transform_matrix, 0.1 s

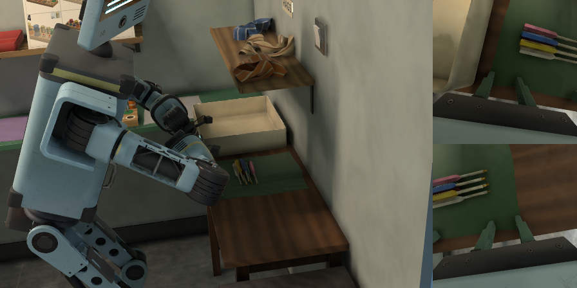R 395 -20 17, 51 1 -86, 1 -100 0, 43. L 398 170 17, 51 1 -86, 0 -100 -1, 45. Base. Camera 254 -1623 994, 8 89 -45, 99 -13 -8
right matrix: 0.860 0.011 0.510 0.395 0.009 -1.000 0.008 -0.020 0.510 -0.002 -0.860 0.017; gripper: 0.043
left matrix: 0.861 0.001 0.508 0.398 -0.003 -1.000 0.007 0.170 0.508 -0.008 -0.861 0.017; gripper: 0.045
base: 0.000 0.000 0.000

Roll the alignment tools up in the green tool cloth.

right matrix: 0.861 0.011 0.508 0.395 0.008 -1.000 0.008 -0.020 0.509 -0.003 -0.861 0.014
left matrix: 0.862 0.001 0.508 0.398 -0.003 -1.000 0.007 0.170 0.508 -0.007 -0.862 0.015
base: 0.000 0.000 0.001
